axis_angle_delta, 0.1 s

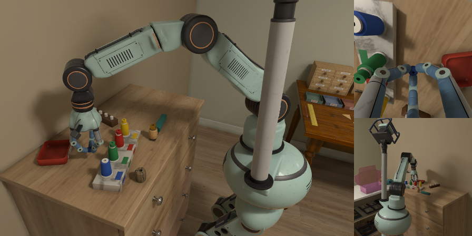R 403 454 62, 0 0 -100, 100 10 0, 13, tips 0 -13 146, 13 7 146, -13 8 146. Base. Camera -140 821 563, 44 -73 -52, -84 -55 6

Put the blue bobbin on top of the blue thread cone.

position: -3.4 0.8 3.2; rotation: -0.75 0.66 0.00 0.1; gripper: 0.0; thumb: 0.0 0.9 -0.5; index: -1.3 -0.7 -0.7; middle: 1.1 -0.7 -0.6
base: 0.0 0.0 0.0
